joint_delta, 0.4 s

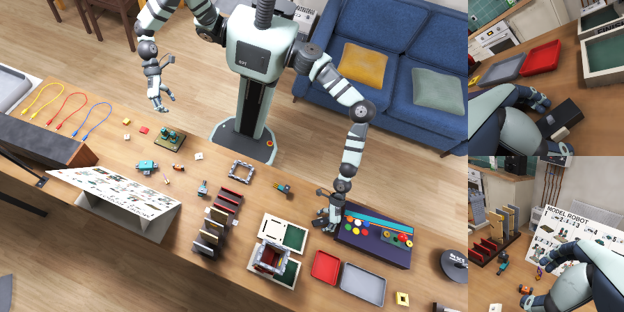R joints 156 1 -40 126 -61 -6 0, 451 -216 320, -1 58 -82, 100 0 -1, 45, tips 13 10 104, 20 68 105, 5 68 105, -8 34 55. L joints 90 65 42 67 7 2 -32, 544 530 16, 18 -26 -95, -80 -59 1, 56, tips 13 -5 104, 20 -74 105, 5 -74 105, -8 -34 55. Torso joints 769. Base. Camera 959 208 1154, -43 -12 -89, -38 92 6

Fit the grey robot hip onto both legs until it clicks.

R500500500500500500500501t500500500m500500500r500500500 L501501500501500500499487t500493500i500507500m500505500r500500500 B500500500
